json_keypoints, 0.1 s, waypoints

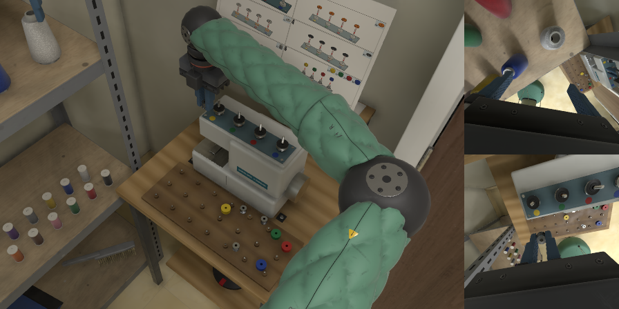R 914 -373 1003, -1 1 -100, -66 -75 0, 16. L 902 -9 1260, 0 0 -100, 0 -100 0, 110. Camera 178 -373 1715, 63 -6 -78, -7 -100 2
{"right": {"points": [914.3, -374.1, 1123.1, 925.6, -359.8, 1003.2, 901.7, -386.6, 1003.1]}, "left": {"points": [901.7, -9.6, 1380.2, 901.7, -74.4, 1260.1, 901.6, 55.6, 1260.3]}}

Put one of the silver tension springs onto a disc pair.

{"right": {"points": [945.0, -395.5, 1118.9, 954.8, -384.3, 998.9, 935.1, -406.5, 998.9]}, "left": {"points": [901.6, -9.4, 1380.0, 901.7, -74.3, 1260.0, 901.6, 55.7, 1260.0]}}
